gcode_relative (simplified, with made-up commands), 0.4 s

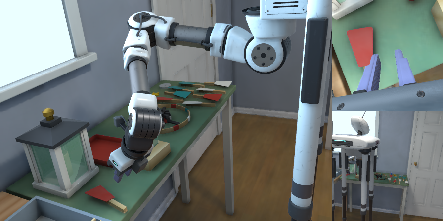R 556 300 68, 53 -13 -84, -23 -97 0, 24. Base. Camera 62 858 565, 47 -79 -40, -88 -47 -11

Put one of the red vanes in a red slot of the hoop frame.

G91 G1 X-2.4 Y0.7 Z-1.3
